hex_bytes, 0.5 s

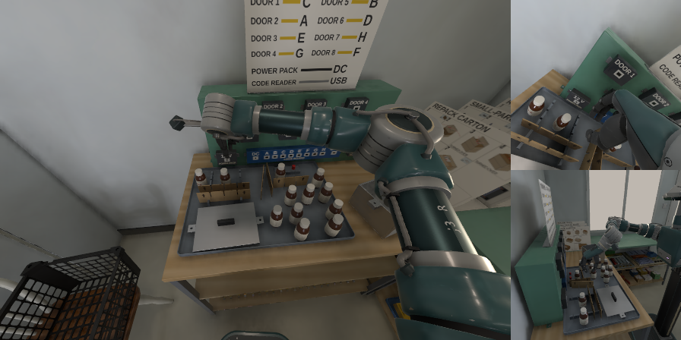R -95 345 458, 0 99 11, -5 -11 99, 22, tips 15 27 125, 24 63 126, 6 64 126, -10 40 67, -21 39 60. Base. Camera 580, 0 69 72, 100 0 0

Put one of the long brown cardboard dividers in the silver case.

813791CC576681C78CDB58018138017F97EA8008007E68028008008008068047FA800800800
